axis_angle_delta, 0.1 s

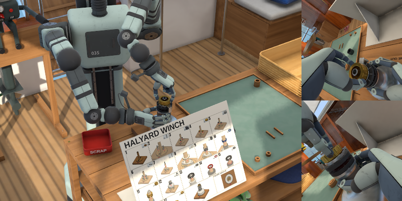R 497 183 121, -38 92 -7, 92 38 1, 45, tips 13 11 104, 17 68 105, 3 69 105, -10 69 102. L 498 186 186, 0 0 -100, -44 -90 0, 27, tips 13 -12 105, 12 -66 105, 5 -38 52, -9 -36 47. Base. Camera 1838 -141 1172, -79 16 -59, 20 98 0

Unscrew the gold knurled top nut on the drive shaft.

right position: 0.0 0.0 -0.1; rotation: -0.78 0.62 -0.10 0.1; gripper: 3.0; thumb: 0.1 3.8 -1.3; index: 0.0 -2.3 -0.5; middle: 0.0 -1.3 -0.3; ring: 0.0 -0.6 0.0
left position: 0.0 0.0 -0.1; rotation: -0.01 -0.01 -1.00 26.4; gripper: 3.5; thumb: -0.1 0.7 0.0; index: 0.0 -0.7 0.0; middle: 0.0 0.0 0.3; ring: 0.0 0.1 0.3
base: 0.0 0.0 0.0
